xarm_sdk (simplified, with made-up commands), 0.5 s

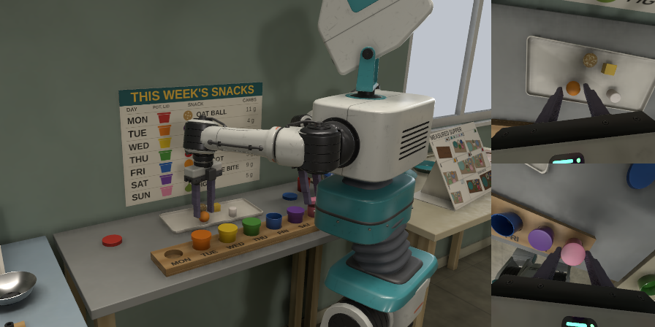R 308 -175 83, -25 0 -97, 0 -100 0, 58. L 564 98 42, 0 0 -100, 0 -100 0, 51. Base. Camera -425 1019 633, 63 -72 -30, -75 -66 2
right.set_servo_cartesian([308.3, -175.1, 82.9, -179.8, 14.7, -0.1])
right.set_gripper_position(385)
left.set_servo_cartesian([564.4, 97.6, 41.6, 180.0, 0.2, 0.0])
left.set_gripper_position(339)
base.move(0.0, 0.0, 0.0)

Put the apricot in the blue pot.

right.set_servo_cartesian([300.9, -174.9, 74.8, -179.8, 11.3, -0.1])
right.set_gripper_position(319)
left.set_servo_cartesian([564.3, 97.5, 28.6, 180.1, -0.3, 0.0])
left.set_gripper_position(206)
